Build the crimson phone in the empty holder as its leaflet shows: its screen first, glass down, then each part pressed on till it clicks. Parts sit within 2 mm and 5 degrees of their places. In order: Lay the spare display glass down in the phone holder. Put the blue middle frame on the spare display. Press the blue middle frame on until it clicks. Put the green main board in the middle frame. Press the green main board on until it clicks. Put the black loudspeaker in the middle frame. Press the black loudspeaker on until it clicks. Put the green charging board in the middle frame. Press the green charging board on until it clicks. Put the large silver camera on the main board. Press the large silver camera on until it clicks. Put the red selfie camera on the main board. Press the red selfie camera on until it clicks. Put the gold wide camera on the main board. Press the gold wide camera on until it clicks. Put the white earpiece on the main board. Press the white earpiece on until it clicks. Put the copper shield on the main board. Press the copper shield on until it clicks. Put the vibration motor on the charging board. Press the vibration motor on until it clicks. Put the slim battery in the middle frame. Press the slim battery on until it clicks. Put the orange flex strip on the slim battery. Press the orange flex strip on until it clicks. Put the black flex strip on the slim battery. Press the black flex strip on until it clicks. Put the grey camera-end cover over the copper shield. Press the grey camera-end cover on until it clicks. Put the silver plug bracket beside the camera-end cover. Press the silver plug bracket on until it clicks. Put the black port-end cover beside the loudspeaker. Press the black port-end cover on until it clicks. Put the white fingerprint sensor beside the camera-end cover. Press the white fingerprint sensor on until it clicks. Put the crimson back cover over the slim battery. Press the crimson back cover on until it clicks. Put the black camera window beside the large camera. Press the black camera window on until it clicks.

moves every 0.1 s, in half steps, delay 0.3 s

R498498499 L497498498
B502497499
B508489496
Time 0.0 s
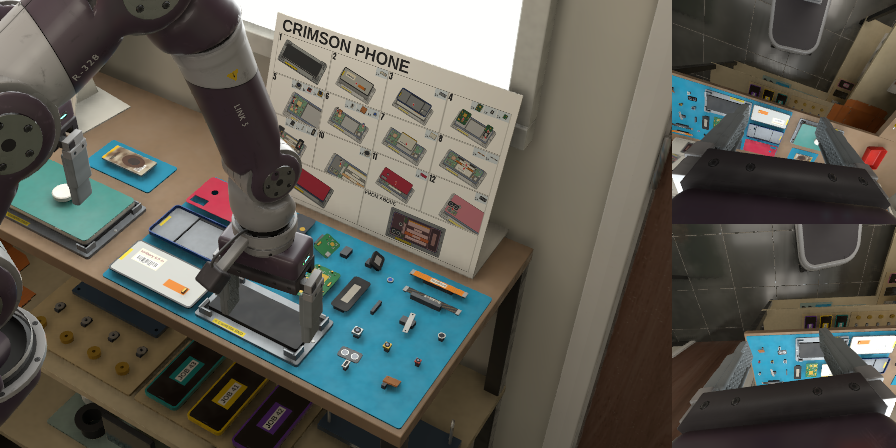C543 R482717436499600499408500540094e459595421 L413696473500600500408500540094e370588451

L500500500 B516478492
R504502501 B524467488
B530458484
B534452482
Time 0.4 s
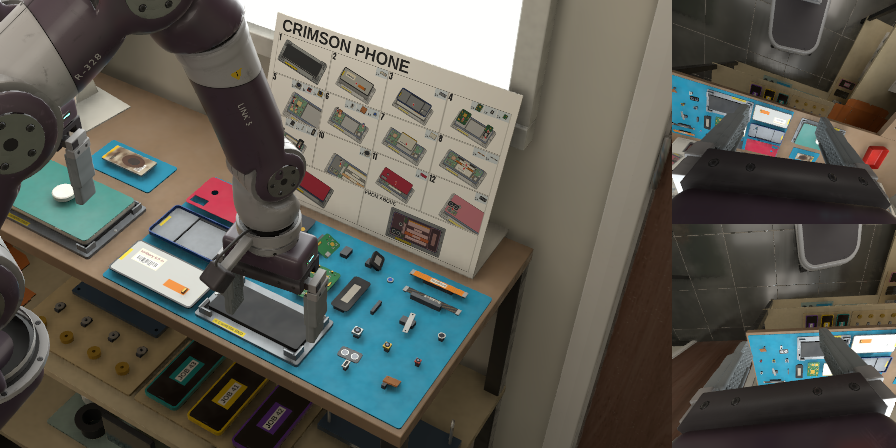C543 R486716436500600499409500541094e465595421 L417695473501600500409501541094e376588452

B537448481
B538447480
B537448480
B534452482
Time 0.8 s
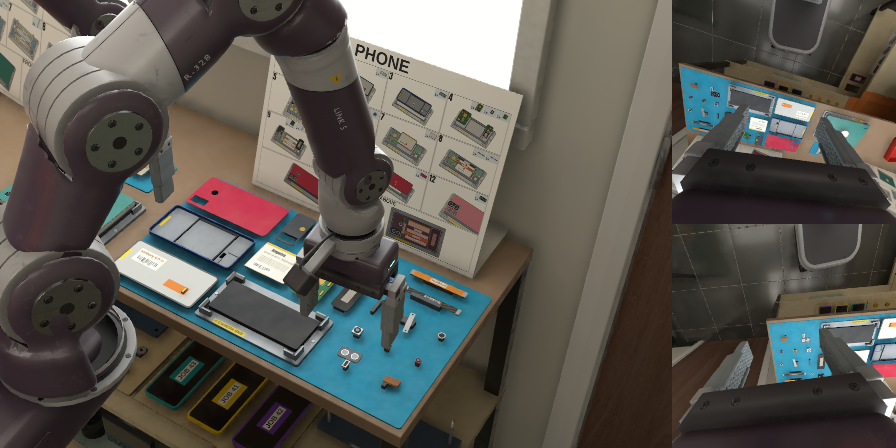C543 R512717435499600499411500546094e488595421 L446696475500600500411500546094e402588456

B529459485
B524467488
B516478492
B508490496
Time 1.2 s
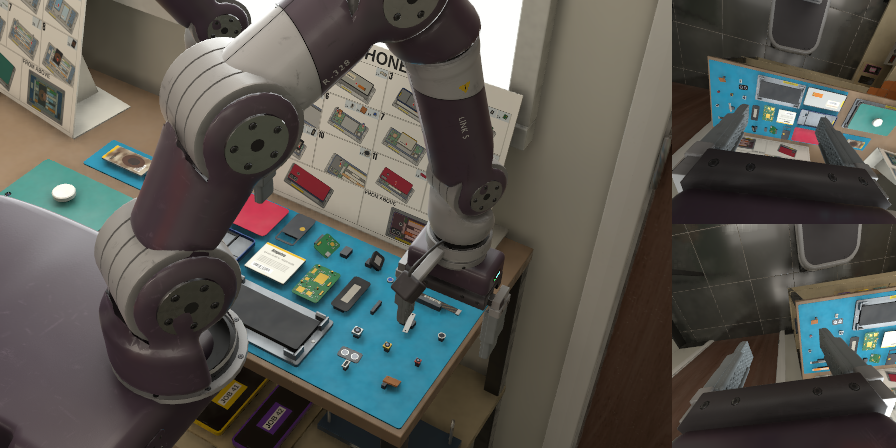C543 R536717432499600499413499550094e508595420 L471696476500600500413500550094e423588459

hold
hold
hold
hold
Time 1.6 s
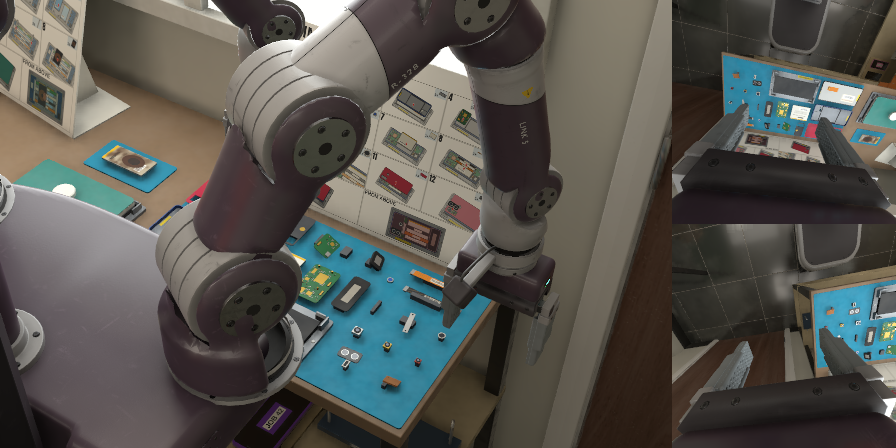C543 R545717431499600499414499552094e520595419 L482696476500600500414500552094e436588460

hold
hold
hold
hold
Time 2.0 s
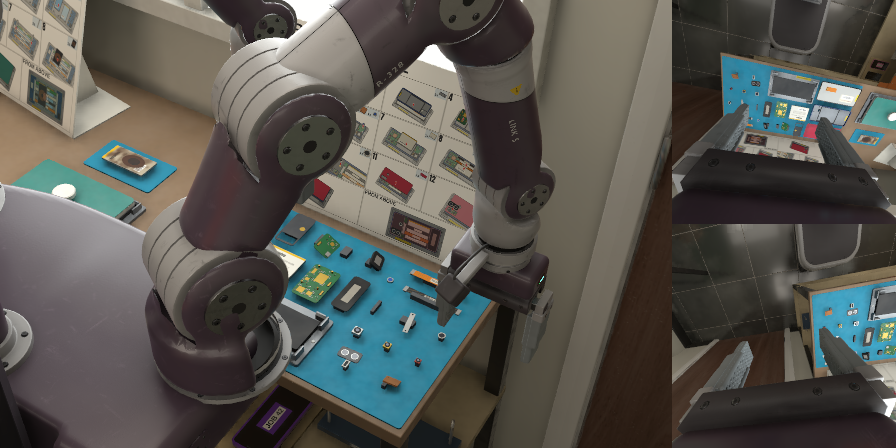C543 R545717431499600499414499552094e521595419 L482696476500600500414500552094e437588460

hold
hold
R493496512500486500500 L487506506500514500500
R485492526500470500500 L474512517500530500500
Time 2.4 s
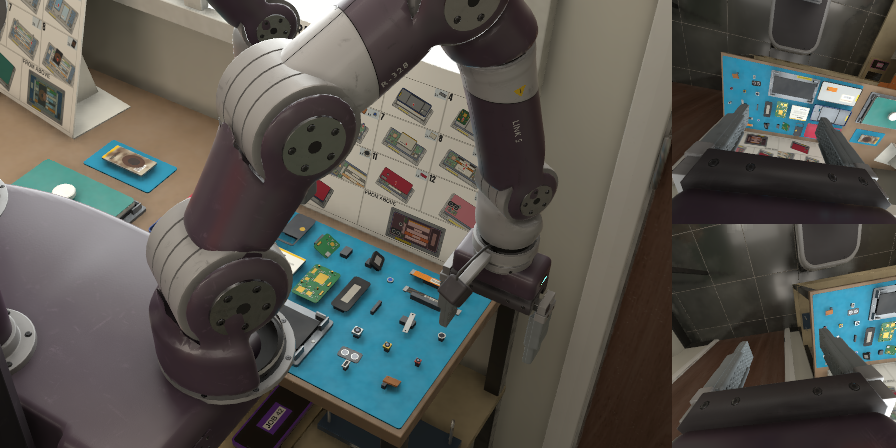C543 R545717431499600499414500552094e521595419 L481696476500600500414500552094e436588460

R474486540500458500500 L456518528500542500500
R466482550500452500500 L446522533500548500500
R465482556501448498500 L442526536500550500500
R466484559503448499500 L441528537500552500500
